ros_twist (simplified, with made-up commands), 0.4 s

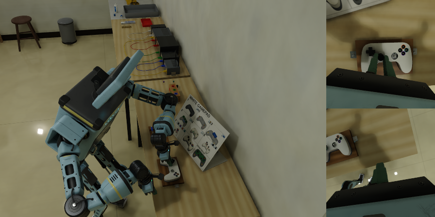R 512 -215 123, 31 17 -93, 49 -87 0, 0. L 501 48 54, 34 10 -93, 32 -95 2, 16. Base. Camera 834 -958 1364, -28 72 -64, 93 38 2

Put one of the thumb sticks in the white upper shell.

right_twist: {linear: {x: 0.000, y: 0.000, z: 0.000}, angular: {x: 0.00, y: 0.00, z: 0.00}}
right_gripper: {position: 0.000}
left_twist: {linear: {x: 0.000, y: -0.002, z: 0.010}, angular: {x: -0.01, y: 0.01, z: 0.00}}
left_gripper: {position: 0.032}
cmd_vel: {linear: {x: 0.000, y: 0.000}, angular: {z: 0.000}}
